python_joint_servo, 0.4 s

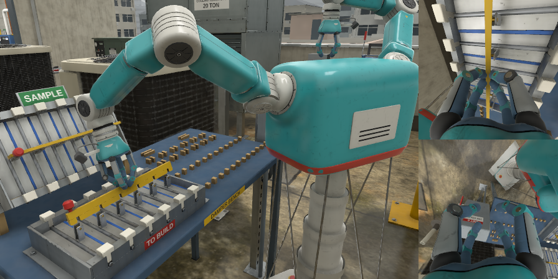R joints 134 74 -81 120 -40 97 166, 270 -197 397, 1 0 -100, 0 100 0, 40, tips 0 -27 123, 26 0 123, 0 26 123, -26 0 123. L joints 50 132 -96 99 -57 72 40, 84 663 114, -29 -18 -94, 22 94 -25, 7, tips 0 10 123, 11 0 123, 0 -11 123, -11 0 122. Torso joints 442. Base. Camera -651 765 488, 85 -40 -34, -43 -90 -1
right.servo_j([2.338, 1.299, -1.419, 2.087, -0.705, 1.694, 2.898])
right.gripper.move(0.040)
right.move_thumb(0.000, -0.027, 0.123)
right.move_index(0.026, 0.000, 0.123)
right.move_middle(0.000, 0.026, 0.123)
right.move_ring(-0.026, 0.000, 0.123)
left.servo_j([0.865, 2.300, -1.675, 1.730, -0.997, 1.263, 0.702])
left.gripper.move(0.007)
left.move_thumb(0.000, 0.010, 0.123)
left.move_index(0.011, 0.000, 0.123)
left.move_middle(0.000, -0.011, 0.123)
left.move_ring(-0.011, 0.000, 0.122)
torso.move(0.442)
base.move(0.000, 0.000, 0.000)

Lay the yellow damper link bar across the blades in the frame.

right.servo_j([2.338, 1.302, -1.418, 2.089, -0.704, 1.694, 2.897])
right.move_index(0.027, 0.000, 0.123)
right.move_middle(0.000, 0.027, 0.123)
right.move_ring(-0.027, 0.000, 0.123)
left.servo_j([0.852, 2.260, -1.681, 1.698, -0.995, 1.277, 0.710])
left.gripper.move(0.000)
left.move_thumb(0.000, -0.019, 0.099)
left.move_index(-0.028, 0.001, 0.084)
left.move_middle(0.000, 0.028, 0.083)
left.move_ring(0.027, 0.001, 0.085)
